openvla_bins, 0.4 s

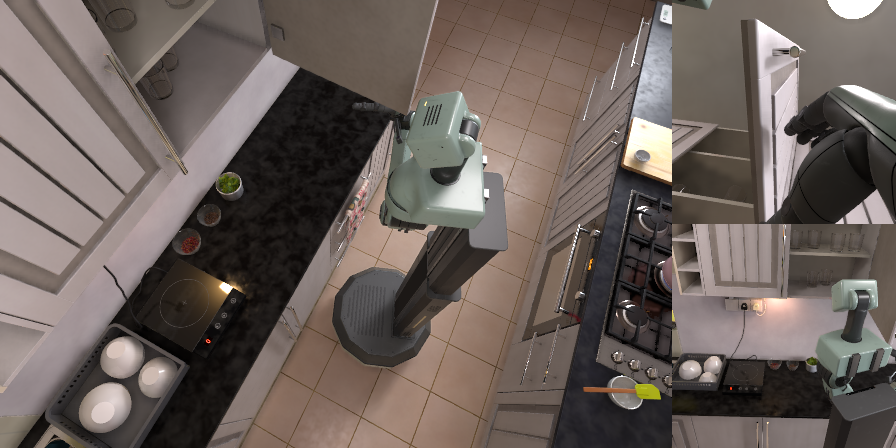R 96 -406 1184, -91 -2 -41, 39 -35 -85, 115, tips 19 -13 147, 27 125 149, 5 126 150, -17 126 146. Camera 1577, 0 -42 -91

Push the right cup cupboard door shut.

113 151 117 130 128 128 255 128 128 128 128 128 128 128 128 128 128 128 128
